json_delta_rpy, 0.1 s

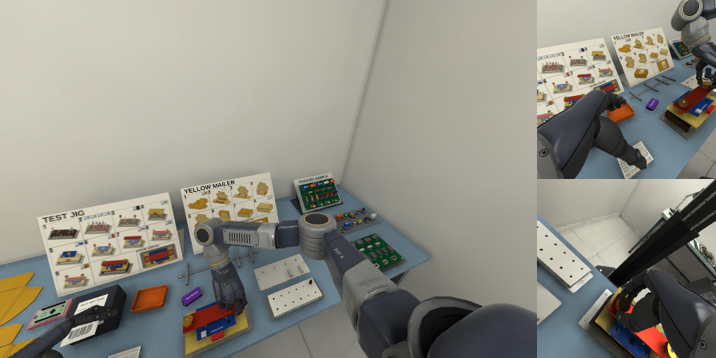R 409 -34 104, 0 0 -100, -98 -19 0, 20, tips 15 28 124, 24 63 126, 6 64 125, -10 40 63, -21 39 57. L 412 304 147, 0 -56 -83, -94 29 -19, 96, tips 15 12 123, 21 -106 124, 4 -106 125, -13 -107 122, -28 -104 102. Base. Camera 118 -29 714, 80 -30 -53, -35 -94 0

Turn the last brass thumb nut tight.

{"right": {"position": {"x": -0.1, "y": -0.5, "z": -0.4}, "rotation": {"roll": -0.2, "pitch": 0.0, "yaw": -11.4}, "grip": 0.05, "ring": {"ring_x": 0.0, "ring_y": -0.1, "ring_z": -0.9}}}
